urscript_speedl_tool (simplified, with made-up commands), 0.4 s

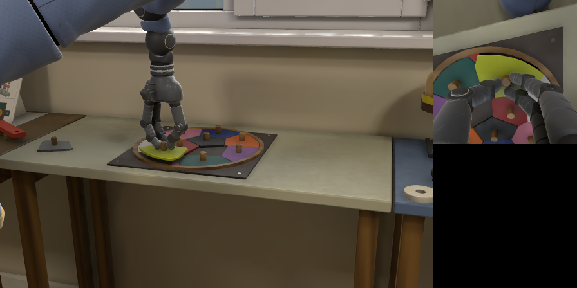R -141 407 1300, 0 100 1, -83 0 55, 6, tips 0 -15 177, 15 17 178, -15 9 177. Base. Camera 455, -1 31 95, 100 2 0

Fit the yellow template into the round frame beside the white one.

speedl(in_tool([0.001, 0.002, 0.027, 0.00, 0.03, 0.02]), a=5)
rq_move(255)
set_thumb([0.000, 0.000, 0.000])
set_index([0.000, 0.000, 0.000])
set_middle([0.000, 0.000, 0.000])
set_base([0.000, 0.000, 0.000])
